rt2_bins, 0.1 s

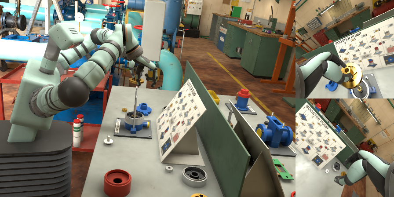R 468 -331 356, 0 1 -100, 97 -26 0, 25, tips 13 13 104, 13 64 105, 5 37 62. L 512 -36 293, 6 -28 -96, -98 -18 0, 7, tips 13 -26 104, 14 -53 105, 5 -37 53. Base. Camera 150 -1307 690, 30 89 -36, 95 -28 10

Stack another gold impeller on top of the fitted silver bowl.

0 128 128 128 128 128 128 178 128 128 128 128 128 128 128 128 128 130 133 110 128 129 133 255 128 128 128 128 128 128 128 127 127 128 128 128
